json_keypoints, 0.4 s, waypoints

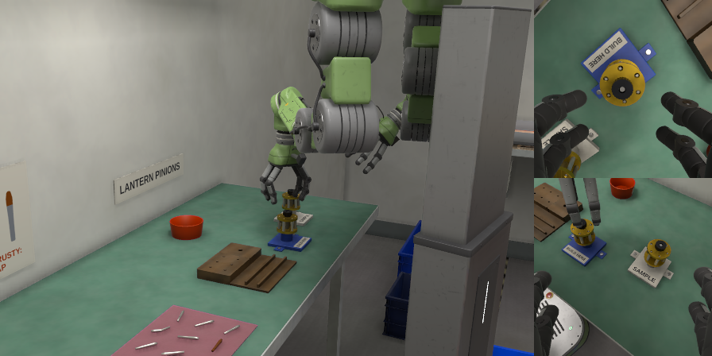R 321 -318 1017, 51 53 -68, 76 -64 8, 126, tips 18 -74 147, 18 74 147, -18 74 147, -18 -74 147. L 408 -97 933, 0 0 -100, 45 89 0, 68, tips 19 42 146, 18 -41 146, -18 -42 146, -18 42 146. Base. Camera -466 1146 1407, 58 -77 -27, -79 -61 2
{"right": {"points": [259.3, -380.8, 1097.8, 265.4, -270.8, 1010.6, 376.8, -364.6, 1022.5], "thumb": [18.4, -73.8, 146.7], "index": [18.4, 73.6, 146.7], "middle": [-18.4, 73.6, 146.7], "ring": [-18.4, -73.6, 146.7]}, "left": {"points": [407.4, -97.6, 1052.9, 427.2, -58.0, 933.1, 388.1, -136.4, 932.8], "thumb": [18.6, 42.3, 146.3], "index": [18.4, -41.4, 146.2], "middle": [-18.4, -41.6, 146.5], "ring": [-18.4, 41.6, 146.3]}, "base": [0.0, 0.0, 0.000]}

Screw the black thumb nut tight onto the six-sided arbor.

{"right": {"points": [259.2, -380.5, 1098.1, 265.2, -270.7, 1010.7, 376.6, -364.5, 1022.7]}, "left": {"points": [376.4, -70.0, 1113.7, 396.2, -29.4, 993.9, 356.3, -109.3, 993.5], "thumb": [18.6, 43.0, 146.3], "index": [18.4, -42.5, 146.2], "middle": [-18.4, -42.8, 146.4], "ring": [-18.4, 42.8, 146.2]}, "base": [-0.1, -0.1, 0.000]}
